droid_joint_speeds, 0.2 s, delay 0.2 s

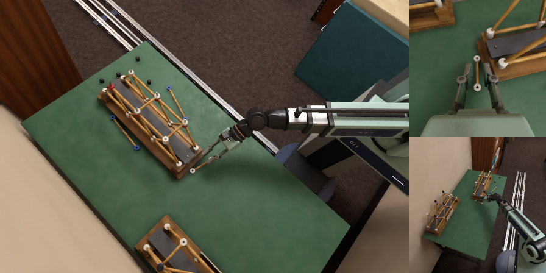R joints 49 81 44 44 45 -42 120, 587 -447 73, 79 -18 -59, -22 -98 1, 22. Torso joints 627. Base. Camera 899 -334 1012, -35 -17 -92, -68 72 12

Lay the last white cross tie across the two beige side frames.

[0.00, 0.00, 0.000, 0.000, 0.00, 0.01, 0.00, 0.77, 0.000, 0.000, 0.000, 0.00]
